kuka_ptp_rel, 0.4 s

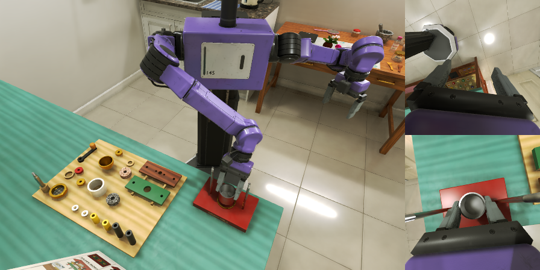R joints 106 -1 54 86 -76 -80 -39, 548 -1 883, 44 -24 -87, -48 -88 0, 55. L joints 134 113 71 137 -15 -159 37, 291 410 1051, 0 0 -100, 87 50 0, 94. Torso joints 758. Base. Camera 978 -98 1553, -72 1 -69, 0 100 2

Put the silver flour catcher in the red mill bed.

R: PTP_REL {A1 0.05, A2 -0.11, A3 -0.18, A4 0.01, A5 0.01, A6 0.18, A7 0.04}
R: GRIP(45.1)
L: PTP_REL {A1 0.03, A2 0.00, A3 -0.05, A4 -0.06, A5 -0.03, A6 -0.01, A7 -0.05}
